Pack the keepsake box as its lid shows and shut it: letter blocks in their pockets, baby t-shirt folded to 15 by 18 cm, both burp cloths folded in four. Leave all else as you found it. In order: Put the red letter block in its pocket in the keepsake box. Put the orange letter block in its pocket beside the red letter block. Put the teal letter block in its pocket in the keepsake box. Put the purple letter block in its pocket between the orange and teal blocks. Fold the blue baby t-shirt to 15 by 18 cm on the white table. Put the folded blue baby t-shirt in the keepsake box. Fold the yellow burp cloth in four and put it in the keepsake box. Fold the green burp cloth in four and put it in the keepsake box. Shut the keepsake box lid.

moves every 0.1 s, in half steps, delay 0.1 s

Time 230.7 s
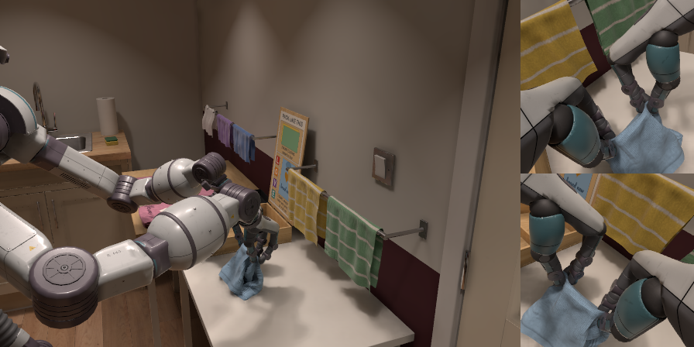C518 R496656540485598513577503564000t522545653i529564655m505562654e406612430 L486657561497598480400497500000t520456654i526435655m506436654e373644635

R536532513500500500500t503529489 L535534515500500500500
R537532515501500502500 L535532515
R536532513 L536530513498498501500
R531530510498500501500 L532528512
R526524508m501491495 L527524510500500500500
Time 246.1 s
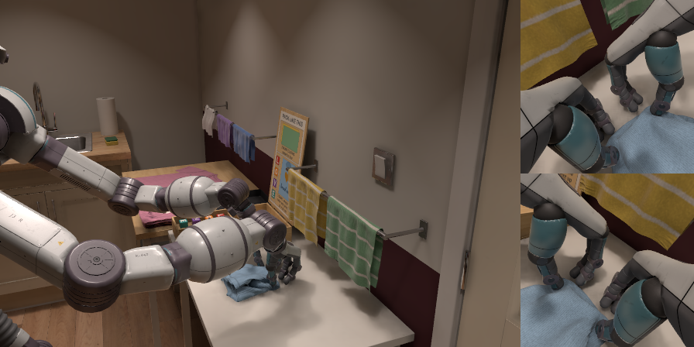C518 R511679546484598512577505564018t521537653i530576655m506576654e411619451 L501680566495598480400495500017t522463653i530424655m506426655e376644628

R497508497t500504500i500495500m500495500 L497506499t500496500i500506500m500506500
R497506497t500505500i500495500m500495500 L497506499t500496500i500506500m500506500
R497506499t500505500i500495500m500495500 L496506499t499495500i500506500m500506500
R497506499t499505500i500494500m500495500 L496506499t499495500i500506500m500506500
R497508497t499505500i500494500m500495500 L496508499t500495500i500507499m500504499
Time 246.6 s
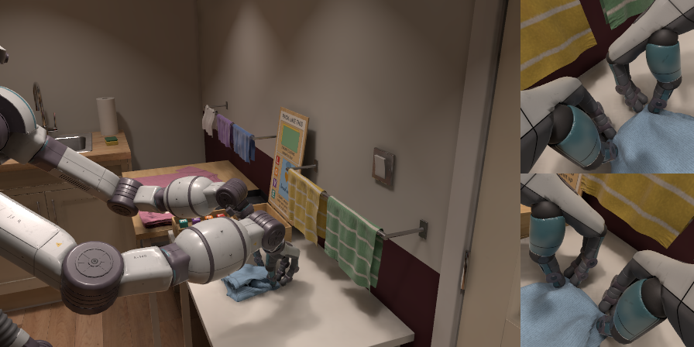C518 R510679546484598512577505564005t522543653i529569655m506568655e411619450 L500680566495598480400495500003t522457653i530432655m506435655e375644629

R497508497t500505500i500494499m500495500 Lt500494500i500506499
Rt500506500i500495499m500495500 Lt499494500
Rt500503500i500496499m500499500 Lt500495499i500504499m500503499
Rt501511497i500489497m500496498 Lt501484494i499512495m501506497
R500508500t502522492i499482493m500492496 L500506500t502474489i499518492m501510495
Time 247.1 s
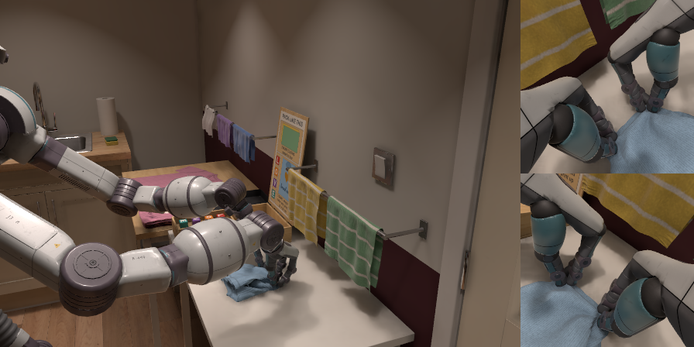C518 R509678545484598512576504564000t522547654i530566656m506563655e410619449 L499680566496598479400495500000t522453654i530437655m506438655e375645629

Rt503532487i498476490m501489495 L502506499t503470487i499519491m501510494
R502506499t503531487m501490495 Lm501510495
L502506499
hold
hold
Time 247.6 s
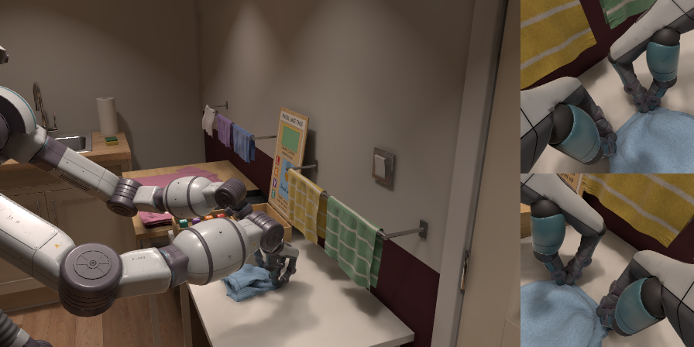C518 R509679545484598512576505564000t519553652i531559654m506558653e410620449 L499680566495598479400495500000t522451653i529439654m506440655e375645629

hold
Ri497482492
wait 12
R500498500 L500500500
R500492500 L499492498
R500486500 L499486498
R500482500 L499484498
R498480501 L498482501
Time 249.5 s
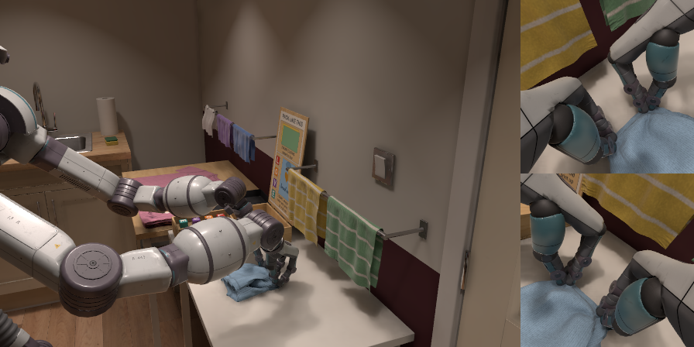C518 R509677545484598512577505564000t519553652i531560654m506558653e410619448 L499678566495598479400495500000t521451653i529439654m506440655e375644630

R498484501 L497484499
R500492500 L500490500
R500498500
hold
hold
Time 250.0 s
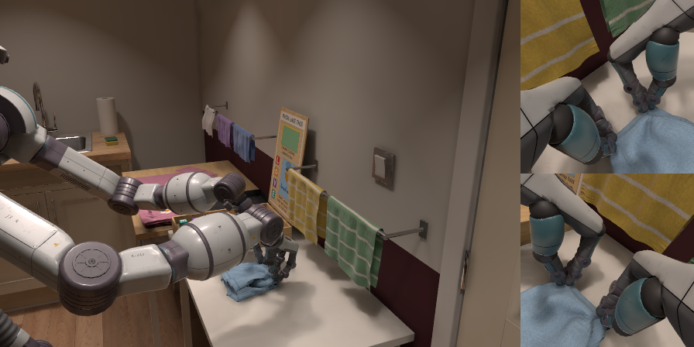C518 R509674545484598512577504564000t519553652i531560654m506558653e411618447 L499675566496598480400496500000t521451653i529439654m506440655e375644630

R497494499 L497492499
R493488498 L494486496
R490478497 L490478497
R488476496 L488474496502500499500
R488472496502500499500 L488472496
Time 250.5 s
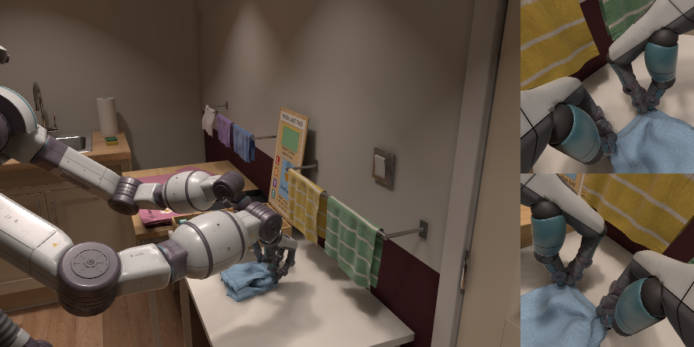C518 R508672545484598512577504564000t519553652i531560654m506558653e410617446 L498673565496598479400496500000t521451653i529439654m506440655e375643631

R488472496 L488472496
R488472496 L488472496500500500500
R488472496 L488470496499500498500
R486474496501500497500t502497501i499505501m500506501 L485472494501500497500
R485474494 L485474494
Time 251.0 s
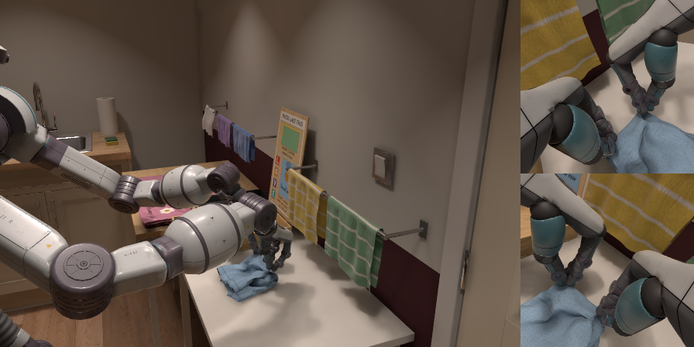C518 R504664544485598513577503564000t519553652i531560654m506558653e410616441 L495665564497598480400497500000t521451653i529439654m506440655e375643632

R483474495501500497500e496488476 L485474493501500497500
R485472493t502503499i500501499m500501500 L485472494
R485474493501500497500t503503499i500502500 L483474493501500497500
R483472495t503501499i500504500 L485474493
R483474495i501504500 L483474493
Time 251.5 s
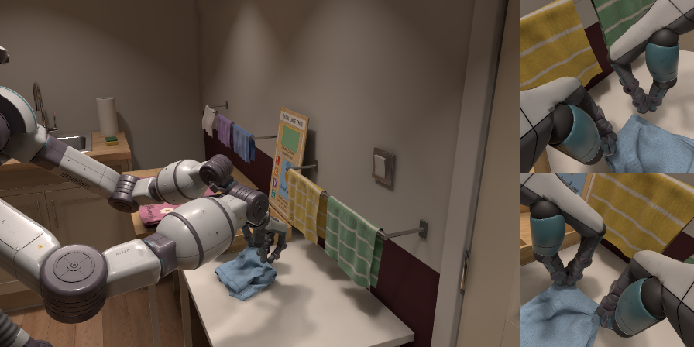C518 R501656542488598514577500564000t518550653i530560654m505564654e408613435 L491657563500598481400500500000t521451653i529439654m506440654e375643634

R485472494501500497500t503502499i501503500 L485472494501500497500e501492510
R483474495i501503500 L485474494
R483474495501500497500i500503500 L483474495501500497500
R485472494i500504500 L483472495
R485472494t502502499i501504500 L485472494
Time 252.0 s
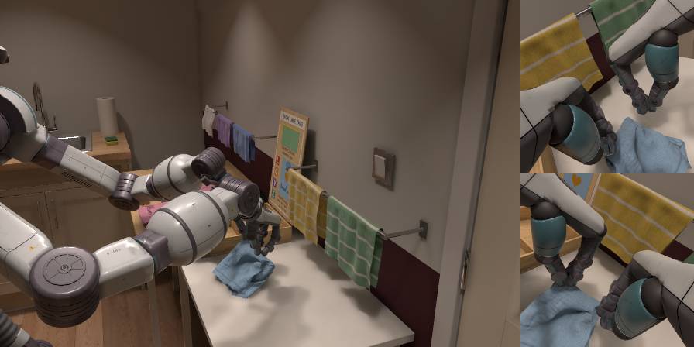C518 R497650541489598515577499564000t518549652i531560654m506564654e406612430 L487651561501598482400501500000t521451653i529439654m506440654e375641636

R485474494501500497500i501504500 L485472494501502497500
R486474496i501504500 L485474494
R486474496i501504500 L486474496
R487470498i501505501 L488470496
R489472498i501505501 L488470496
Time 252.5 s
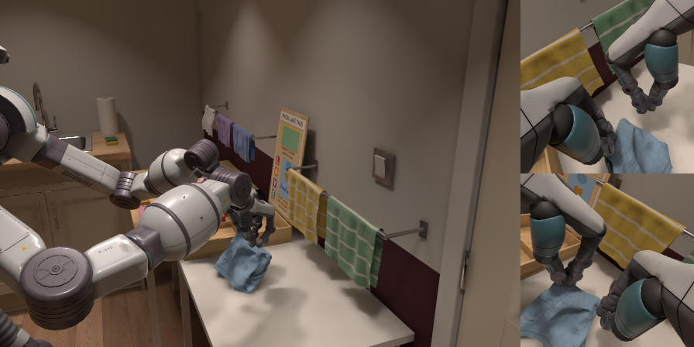C518 R493643540492598516577496564000t518549652i531560654m506564654e405610427 L483644560503598483400504500000t521451653i529439654m506440654e375640637

R489472498i500505501 L488472496
R490470497i500505500 L489472498
R490470497 L491470499
R491468499e504480492 L492468501
R492470501 L492470501
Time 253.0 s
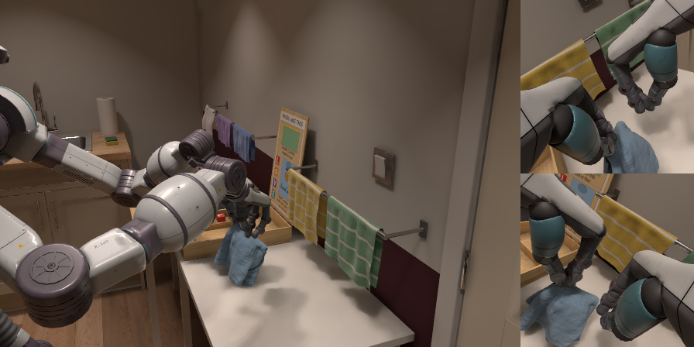C518 R490634539492598516577496564000t519550652i531563654m506564654e405607425 L480635559503598483400504500000t521451653i529439654m506440654e377638637

R492470503t501506498i500497499m500498499 L492470503
R491472505t502516495i500490497m501495498 L493470505
R494468506t503518493i499488495m501494497 L496468506
R496468508t501510497i499494498m501496499 L496468506
R496470508t500501500i499500500m500499500 L496470506e509482507
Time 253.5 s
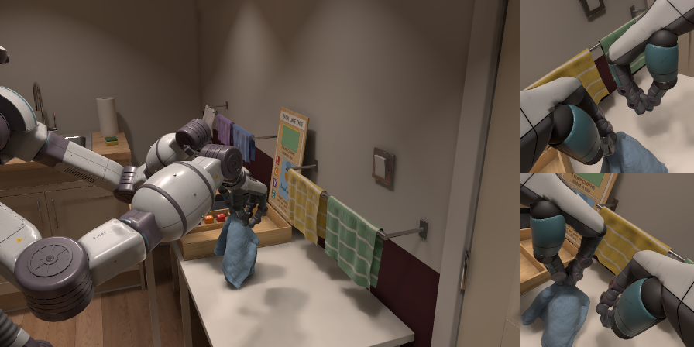C518 R488627539491598516577496564000t520553651i532563654m506563654e407603424 L478628560503598483400504500000t521451653i529439654m506440654e379635637

R496472508t500498501i499502501m499500500 L496472508e510482509
R498474507t500498500 L498474507
R498478507 L498478507
R499482504m501500500 L498482505
R499488503 L499488504
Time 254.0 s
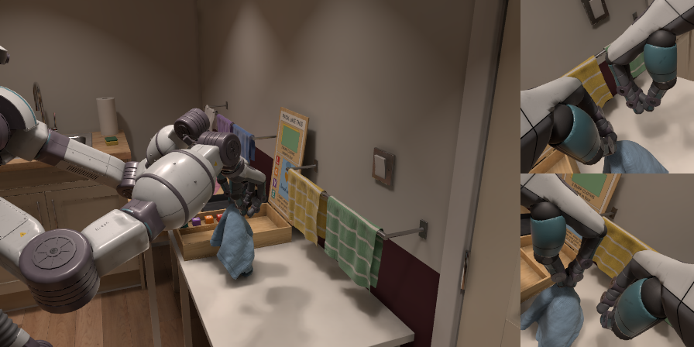C518 R487620541491598516577497564000t519551652i531565655m505563654e409600426 L477621562503598483400503501000t521451653i529439654m506440654e381631639

Rt500501501 L499492503
Ri500499500 L500496500
R500500500t500501500 L500500500
hold
Ri500498499
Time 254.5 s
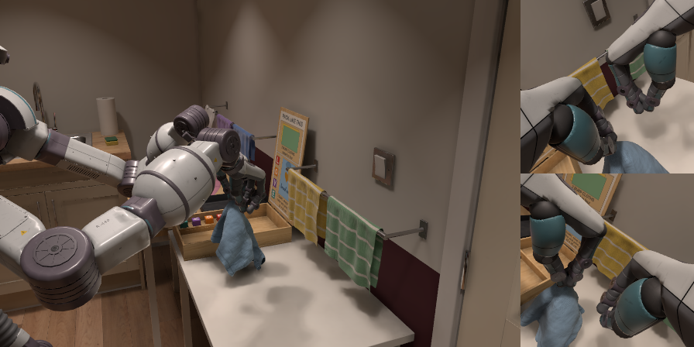C518 R487617542491598516577497564000t519551652i531565655m506564654e409600426 L477618562503598483400503501000t521451653i529439654m506440654e382631639

Rt499501500
Ri499499499
Rt500502500
hold
Ri500498500
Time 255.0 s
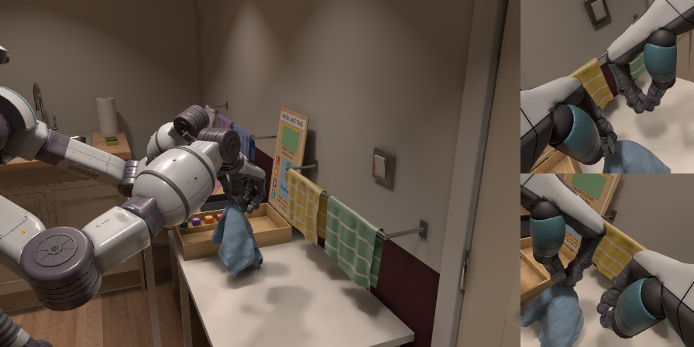C518 R487617542491598516577497564000t519551652i531564654m506564654e409600426 L477618562503598483400503501000t521451653i529439654m506440654e382631639

hold
Rm500499499
hold
hold
hold
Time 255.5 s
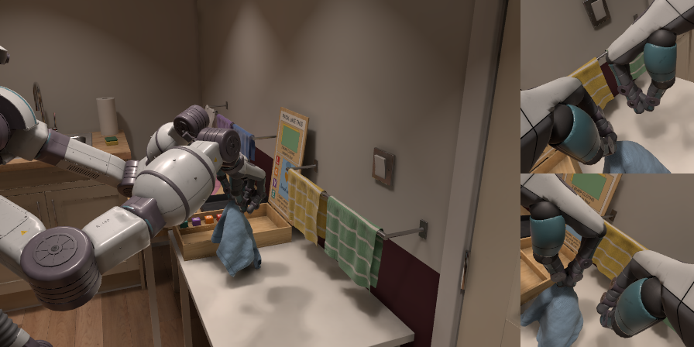C518 R487617542491598516577497564000t519552652i531564655m506564654e409600426 L477618562503598483400503501000t521451653i529439654m506440654e382631639

Ri499498499m500499500
hold
hold
hold
hold
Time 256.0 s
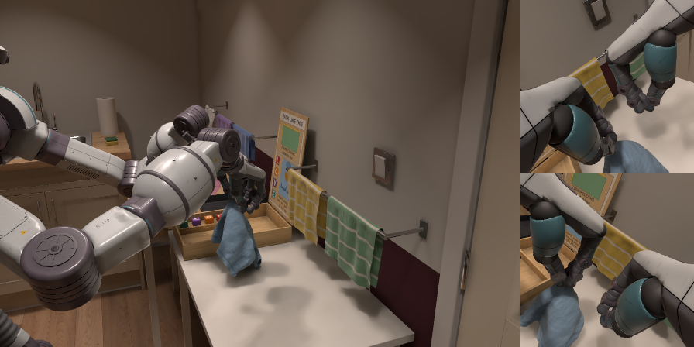C518 R487617542491598516577497564000t519551652i530564655m506564655e409600426 L477618562503598483400503501000t521451653i529439654m506440654e382631639

hold
hold
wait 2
Ri500498499
R501502497t500501500i500499500m500500499 L500498500
R500504489502498499500t500490501i501510501m500508500 L502492499500504500500
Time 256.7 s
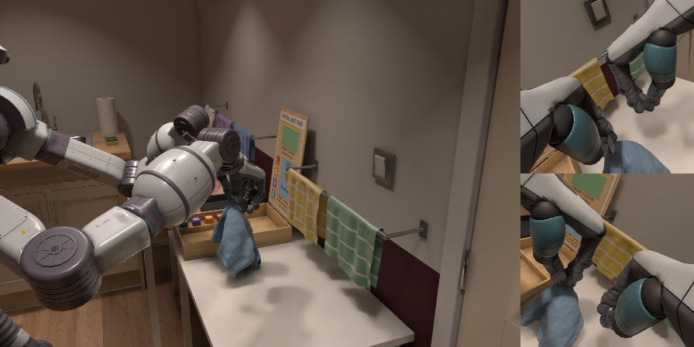C518 R487617542491598516577497564000t519551652i530564655m506564655e409600426 L477618562503598483400503501000t521451653i529439654m506440654e382631639

R502506476504496499500t501479502i501526502m500523501 L503486497500510500500
R502510463505492496500t500468501i500530500m500527501 L505478496503518501500
R504514456507492495500t501475500i499521499m500518500 L505474496503520501500
R503516454508492497500i499512498m500514499 L505474496503522501500
R504516456506490498500e475504464 L505476496501522502500
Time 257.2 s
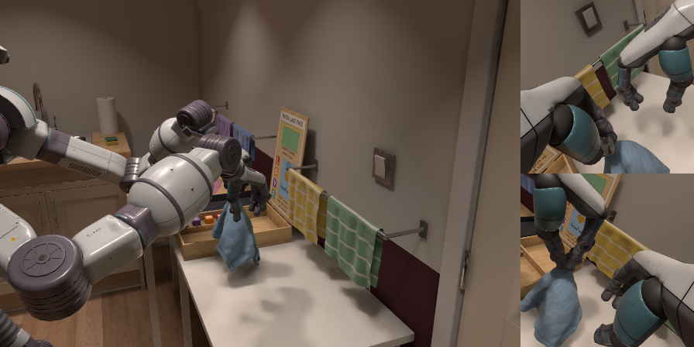C518 R487619535493598519574493567048t519523654i531593655m506590655e405602420 L478614562501599484401503511000t521451653i529439654m506440654e384627639

R504514456505490496500 L507474495501522502500
R504514456505492496500 L505474496503522501500
R501516455508492497500t501500500 L505474496503522501500
R501516455508490497500 L507474495501522502500
R500520458507490495500 L507474495501522502500
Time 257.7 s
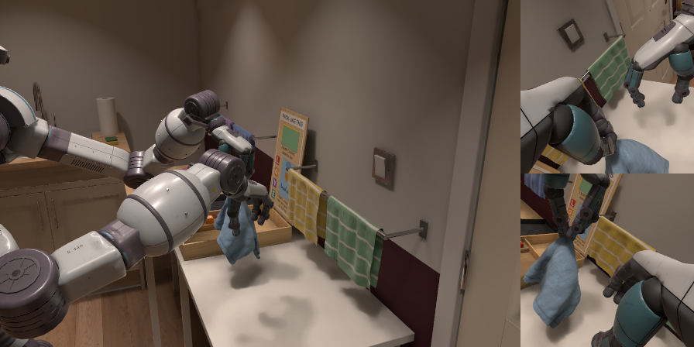C518 R488623524494597524568486573060t520518653i530599654m506598654e398604412 L479607561497599486405501531000t521451653i529439654m506440654e388621639

R500518464507492495500 L507476495503522501500
R498516471508492497500 L505480496503522501500
R500512477508492497500 L505482496502522499500
R500514481508490497500 L506484498499522498500
R500512481508490497500 L506486498499522498500
